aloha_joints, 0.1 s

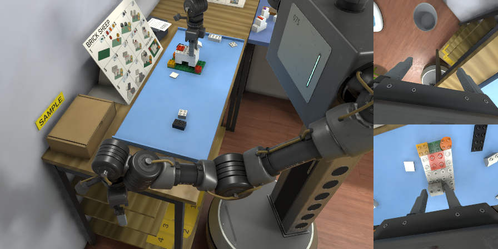R joints 95 89 -118 122 -70 -11 -31, 295 -525 112, 0 0 -100, -46 -89 0, 42. L joints 42 -8 0 69 -16 -113 21, 638 162 112, 0 0 -100, 0 -100 0, 110. Torso joints 805. Base. Camera 562 614 927, -14 -65 -75, -98 18 3
[0.737, -0.147, -0.004, 1.209, -0.279, -1.965, 0.361, 1.00, 1.659, 1.546, -2.054, 2.121, -1.230, -0.199, -0.547, 0.38, 0.805, 0.000, 0.000, 0.000]

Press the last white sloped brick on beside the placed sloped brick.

[0.736, -0.146, -0.004, 1.209, -0.279, -1.964, 0.361, 1.00, 1.681, 1.557, -2.028, 2.137, -1.275, -0.181, -0.530, 0.38, 0.805, 0.000, 0.000, 0.000]
